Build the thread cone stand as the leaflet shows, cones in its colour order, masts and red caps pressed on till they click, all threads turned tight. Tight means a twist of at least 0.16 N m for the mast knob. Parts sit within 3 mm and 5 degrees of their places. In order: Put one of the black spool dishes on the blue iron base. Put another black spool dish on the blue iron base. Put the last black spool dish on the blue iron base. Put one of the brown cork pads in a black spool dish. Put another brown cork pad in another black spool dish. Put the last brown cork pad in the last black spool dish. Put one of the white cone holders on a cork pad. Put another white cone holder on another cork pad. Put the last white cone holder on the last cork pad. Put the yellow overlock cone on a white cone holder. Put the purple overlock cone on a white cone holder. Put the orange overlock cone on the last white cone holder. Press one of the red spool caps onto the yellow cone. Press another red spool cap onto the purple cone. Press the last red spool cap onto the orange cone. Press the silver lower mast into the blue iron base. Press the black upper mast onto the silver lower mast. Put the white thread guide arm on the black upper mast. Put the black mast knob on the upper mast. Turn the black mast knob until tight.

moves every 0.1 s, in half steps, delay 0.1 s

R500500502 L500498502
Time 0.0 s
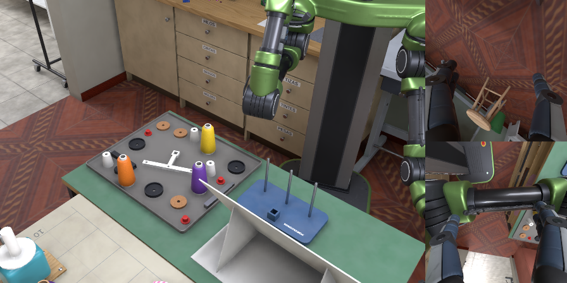C540 R553666577500600500467500405126t500425646i512574647m488574647e535689529 L677818419501588452533545583126t500575645i512426647m488426647e672751518

R500498502 L500496502
R500492502e500498500 L500492502e500490496
R500484504e500490500 L500484502e500482496
R500476504e500480500 L500474502e500474496
R500468504e500474500 L500466502e500466496
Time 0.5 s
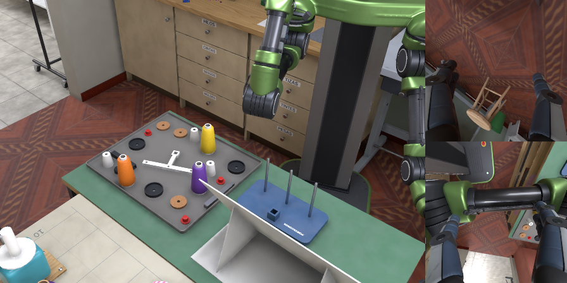C540 R554664577500600500468500405126t500425646i512574647m488574647e535687529 L677815419501588453533545583126t500575645i512426647m488426647e672750518

R498460502e500466500 L500458502e500458496
R498452502e500458500 L500450502e500450496
R498446502e500450500 L500442502e500444498
R500438504e500442500 L500436502e500442498
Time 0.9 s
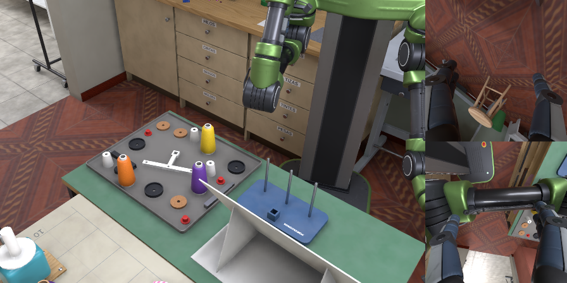C540 R553657577500600500468500405126t500425646i512574647m488574647e535680529 L677808419501588453533545583126t500575645i512426647m488426647e672743518

R500432504e500436500 L500432502e500442498
R500436502e500442500 L498436502e500442496
R500440502e500446500 L498438502e500442496
R500446502e500450500 L498444502e500442496
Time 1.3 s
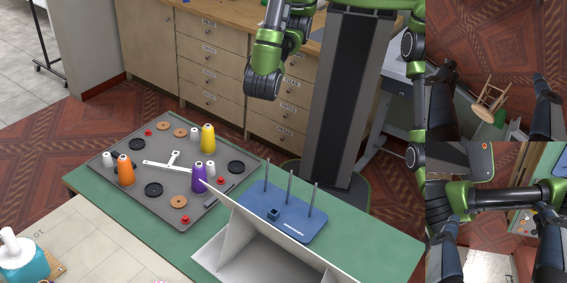C540 R553645577500600500468500405126t500425646i512574647m488574647e535669529 L677797420501588453533545583126t500575645i512426647m488426647e672734518

R500446502e500450500 L500444502e500442496
R500444502e500450500 L500444502e500442496
R500446502e500452500 L500444502e500442496
R500446504e500450500 L500444502e500442496
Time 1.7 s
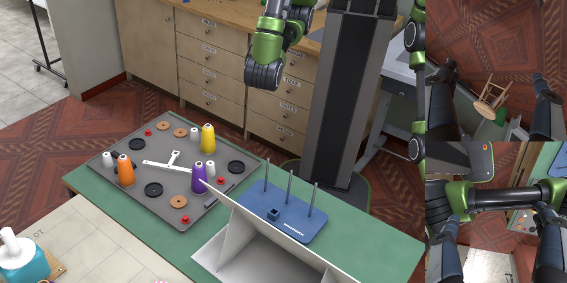C540 R554637577500600500467500405126t500425646i512574647m488574647e535660529 L677789419501588453533545583126t500575645i512426647m488426647e672725518

R500448504e500452500 L500444502e500442496
R498444504e500448500 L500442502e500442496
R498444502e500450500 L500444502e500442496
R498446502e500450500 L500444502e500442496
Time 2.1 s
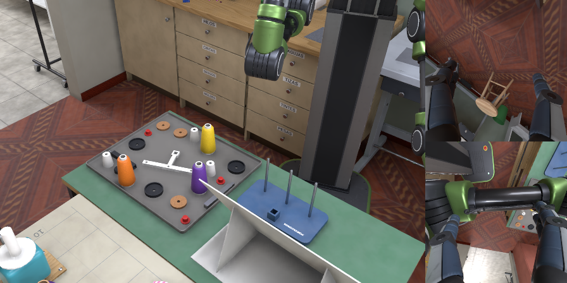C540 R553627577500600500468500405126t500425646i512574647m488574647e535651529 L677779419501588453533545583126t500575645i512426647m488426647e672716518

R500448502e500452500 L500446502e500442496
R500444504e500448500 L500442502e500442496
R500444504e500448500 L500442502e500442496
R500444504e500448500 L500442502e500442496
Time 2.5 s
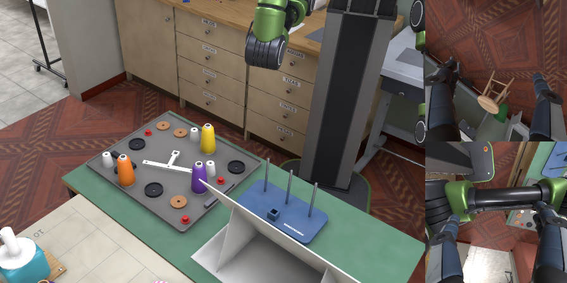C540 R553619577500600500468500405126t500425646i512574647m488574647e535642529 L677770419501588453533545583126t500575645i512426647m488426647e672707518

R500446502e500452500 L500444502e500442496
R500446502e500452500 L500446502e500442496
R500446502e500452500 L500446502e500442496
R500444504e500448500 L498442502e500442496
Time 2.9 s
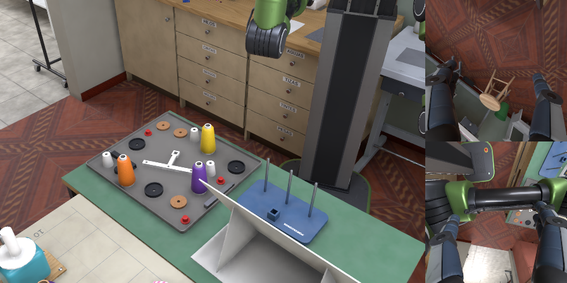C540 R554610577500600500467500405126t500425646i512574647m488574647e535633529 L677761419501588453533545583126t500575645i512426647m488426647e673698518

R500444504e500450500 L498442502e500442496
R498446504e500450500 L498444502e500442496
R498448502e500454500 L500446502e500442496
R498446502e500452500 L500444502e500442496
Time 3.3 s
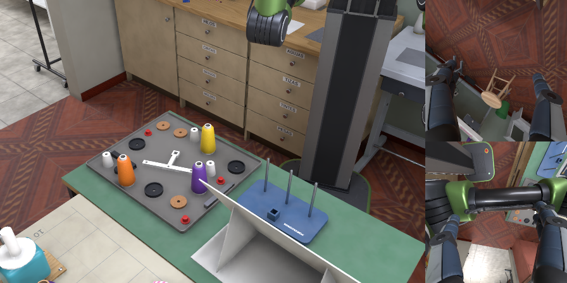C540 R553601577500600500468500405126t500425646i512574647m488574647e535625529 L677752419501588453533545583126t500575645i512426647m488426647e672689518

R500444502e500448500 L500442502e500442496
R500446504e500450500 L500444502e500442496
R500446504e500450500 L500444504e500444496
R500446504e500452500 L500444504e500444496
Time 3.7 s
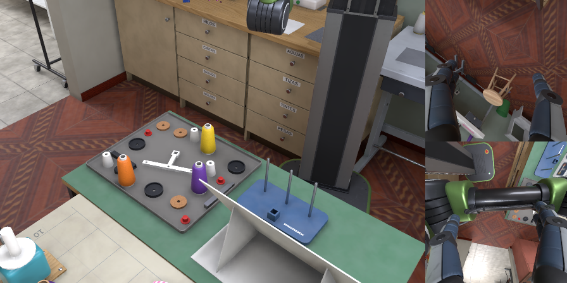C540 R553593577500600500468500405126t500425646i512574647m488574647e535616529 L677745419501588453533545583126t500575645i512426647m488426647e672680518

R500446504e500452500 L500444502e500442496
R500448504e500452500 L500446502e500442496
R500448504e500452500 L500446502e500442496
R500448502e500452500 L500446502e500442496
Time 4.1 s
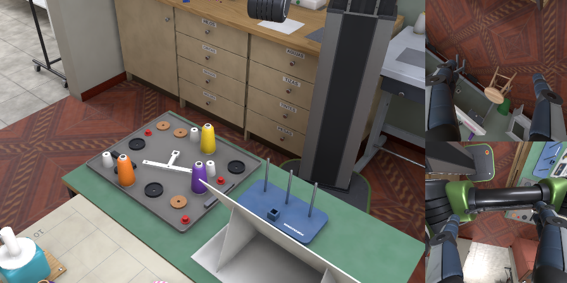C540 R554583577500600500468500405126t500425646i512574647m488574647e535607529 L677735419501588453533545583126t500575645i512426647m488426647e672672518

R498444502e500450500 L500444502e500442496
R498446502e500450500 L500444502e500442496
R498446504e500450500 L498444502e500442496
R500448504e500452500 L498446504e500442496
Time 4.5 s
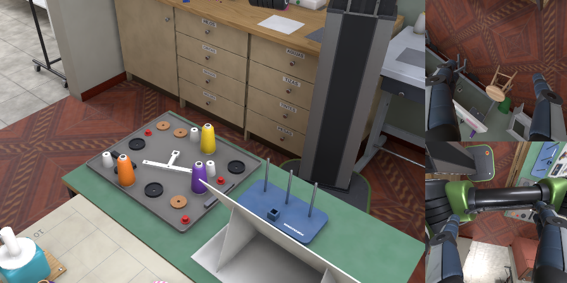C540 R553576577500600500468500405126t500425646i512574647m488574647e535598529 L677727419501588452533545583126t500575645i512426647m488426647e673663518

R500450504e500456500 L498450504e500440496
R500456504e502462502 L500456504e499440494
R500464504e500470500 L500462502e499448494
R500474504 L500470502e499462494
